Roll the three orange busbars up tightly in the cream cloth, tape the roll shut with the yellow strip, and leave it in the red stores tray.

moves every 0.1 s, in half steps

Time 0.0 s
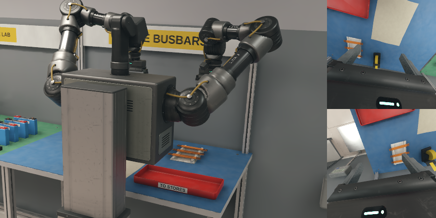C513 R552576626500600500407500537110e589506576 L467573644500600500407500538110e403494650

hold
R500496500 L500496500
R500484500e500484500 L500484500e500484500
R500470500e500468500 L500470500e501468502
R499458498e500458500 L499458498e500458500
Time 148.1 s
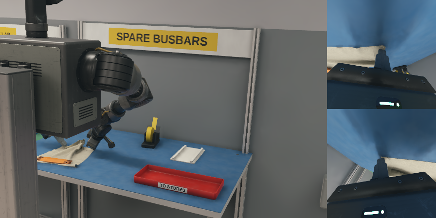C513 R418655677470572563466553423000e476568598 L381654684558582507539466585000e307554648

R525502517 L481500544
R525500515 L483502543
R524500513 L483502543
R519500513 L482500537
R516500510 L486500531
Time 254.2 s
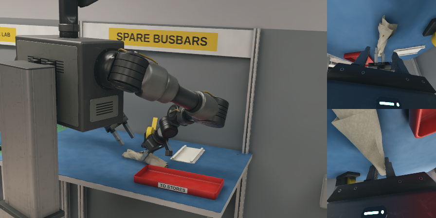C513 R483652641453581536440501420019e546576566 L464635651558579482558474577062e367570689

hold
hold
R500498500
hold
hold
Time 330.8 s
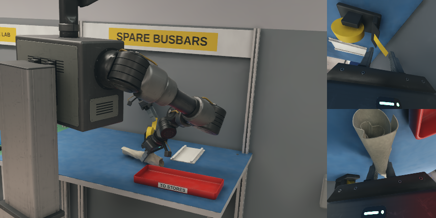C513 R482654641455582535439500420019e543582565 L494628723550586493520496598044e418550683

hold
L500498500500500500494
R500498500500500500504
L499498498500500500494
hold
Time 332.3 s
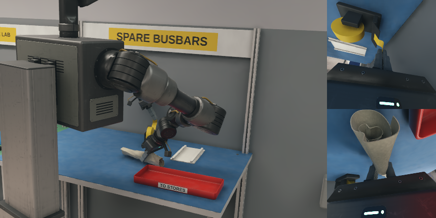C513 R482654641454582535440500420019e543582565 L494628723550586494519496598001e417550684

L497496484
L494488472
R499498498500500500504 L490478469
L492466468500500500504e458476519
L493448466e460464518
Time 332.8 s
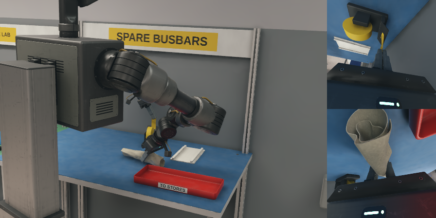C513 R482654641455582535440500420018e543582565 L493624717550587494519496598001e407547688

L492434464500502500500e462462518
L486436447500506500500e457466517
L482452427502510499500e452476516
L476472410504516498500e451490514
L472486401505518497500e452498511
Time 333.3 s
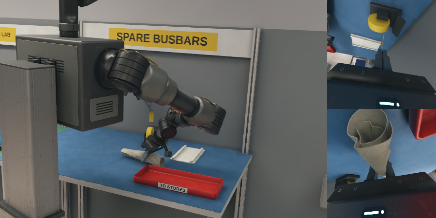C513 R482654641455582535440500420018e543582565 L489610700550586493526493596002e395539693

L471494399505518497500e462502509
L474496395505520497500e474502505
L474508395505520497500
L472520396505520497500
L472526401505520497500
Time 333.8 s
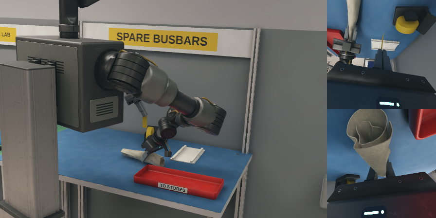C513 R482654641455582535440500420018e543582565 L482611673551586490542486590002e387542694

L471530399505520497500
L470532402505520497500e505524497
L468534402505520497500e511528495
L463538409505518497500e508534494
R499496498 L457546416504514498500e504544494
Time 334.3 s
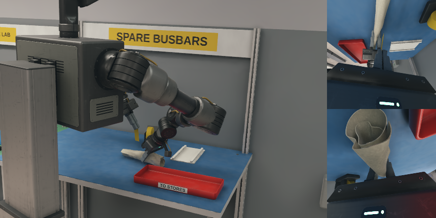C513 R482654641455582535440500420018e543582565 L473620646551585486556480580002e389550693

R498484501 L472554429501508497500e510552489
R500470500 L486562440
R502464499 L497540466
R502464499 L499512489
R500466500
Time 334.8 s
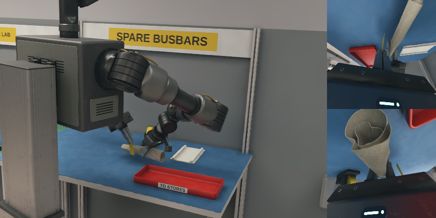C513 R482647641455582535440500420018e545579565 L469631634551585484559479578002e391560690

R497468499
R497478499
L500500500
R500498500
hold
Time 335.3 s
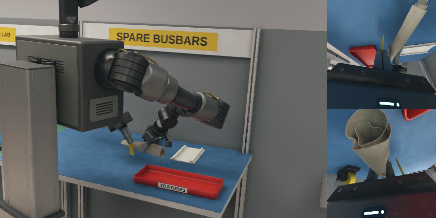C513 R482643641455582535440500420018e546577566 L469631634551585484559479578002e391560690

hold
hold
hold
hold
hold
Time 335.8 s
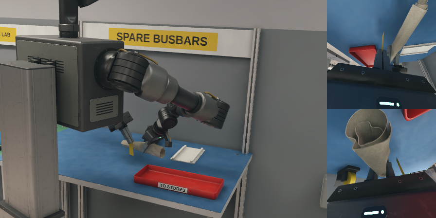C513 R482643641455582535440500420018e546577566 L469631634551585484559479578002e391560690

hold
hold
hold
hold
hold
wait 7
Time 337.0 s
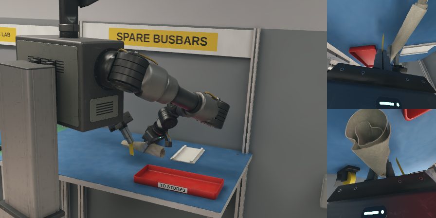C513 R482643641455582535440500420018e546577566 L469631634551585484559479578002e391560690

hold
hold
hold
hold
hold
hold
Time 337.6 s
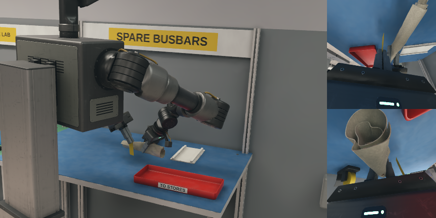C513 R482643641455582535440500420018e546577566 L469631634551585484559479578002e391560690

R499496498494500507507
R498496496484500514500
R497498497472500522500
R496498495464500528500
R495496494456500534500
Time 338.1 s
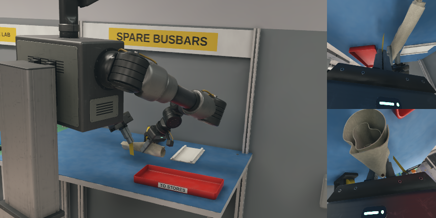C513 R481643640442579519442476422018e543575571 L469631634551585484559479578002e391560690

R497496493452500535500
R495494494454500534500
R493492494458500533500e434468577
R496494495469500523500e443466562
R500494500481500516500
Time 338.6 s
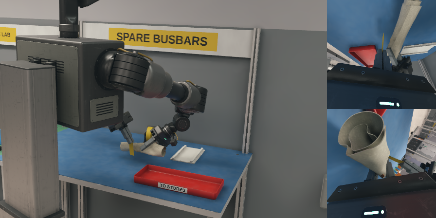C513 R480642639421561491455433441018e528569589 L469631634551585484559479578002e391560690

hold
hold
R501498497500500500500
hold
hold
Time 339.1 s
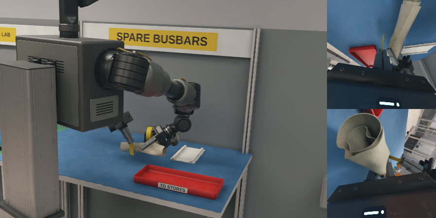C513 R480642639420558489457430444018e524568592 L469631634551585484559479578002e391560690

hold
hold
hold
hold
hold
